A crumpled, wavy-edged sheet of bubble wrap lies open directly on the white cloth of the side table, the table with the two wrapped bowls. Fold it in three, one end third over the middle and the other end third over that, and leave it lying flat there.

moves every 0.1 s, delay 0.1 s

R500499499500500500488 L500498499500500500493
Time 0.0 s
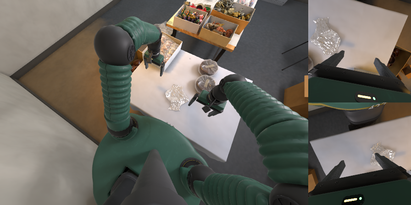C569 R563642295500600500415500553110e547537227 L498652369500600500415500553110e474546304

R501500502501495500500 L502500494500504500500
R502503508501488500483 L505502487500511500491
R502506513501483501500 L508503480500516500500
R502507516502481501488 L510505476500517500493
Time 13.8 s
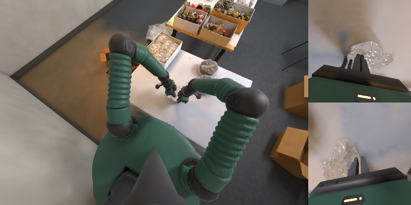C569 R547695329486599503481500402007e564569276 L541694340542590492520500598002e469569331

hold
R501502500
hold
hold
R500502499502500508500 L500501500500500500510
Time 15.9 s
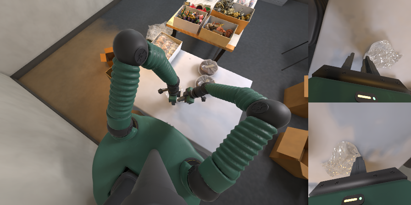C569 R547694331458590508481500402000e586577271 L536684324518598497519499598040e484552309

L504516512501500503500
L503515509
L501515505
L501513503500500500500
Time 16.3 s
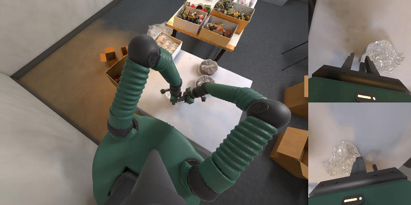C569 R547694330458590508481500402000e586577271 L538692327514599498519500598040e491559313

L500509502500500500492
L500504502
L500503504500500500492
L500503504499500500492
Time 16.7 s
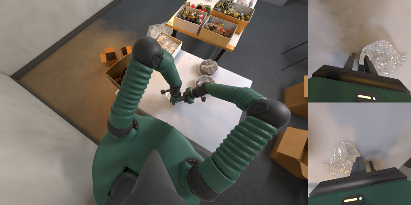C569 R547694331458590508481500402000e586577271 L539695329514599498519499598031e493560315

L501503506
L500503505499500500492
L501503506
L500503504499500500493
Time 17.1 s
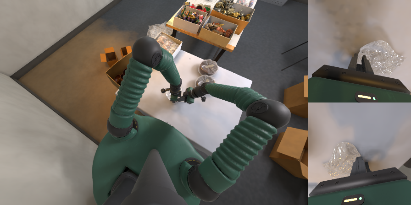C569 R547694331458590508481500402000e586577271 L539695331514599498519499598016e492561316

L500503505
L500503503500500500497
L500503503500500500500
L500503501499500500497
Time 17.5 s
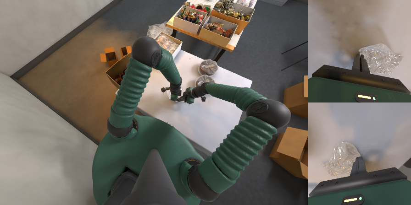C569 R548694331458590508481500402000e586577271 L540695333514599498519499598002e492561317

hold
hold
R500502500 L499501498500500500514
R500501500 L498499495500500500530
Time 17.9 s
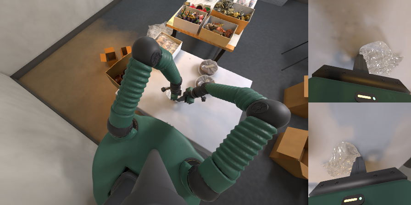C569 R548694331458590508481500402000e586577271 L540695333514599498519500598000e492561317

L498495494
L497490493500500500518
R500501499 L492483494501500503500
L486481496501500507500
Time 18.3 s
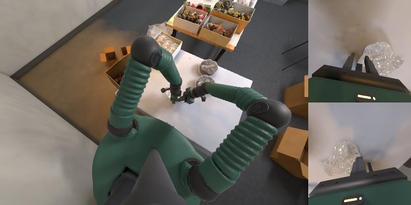C569 R547694330458590508481499402000e586577270 L538692330513599498519499598040e490558312

L485490499502500509500
L487502502502500509500
L492512503501500506500
L498515503
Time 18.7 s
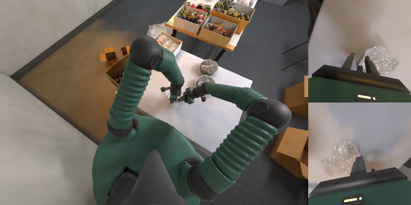C569 R547694330458590508481500402000e586577270 L533690330502600500519499598040e494557310

L500513502
L500509502500500500492
L500505502
L500501503500500500492
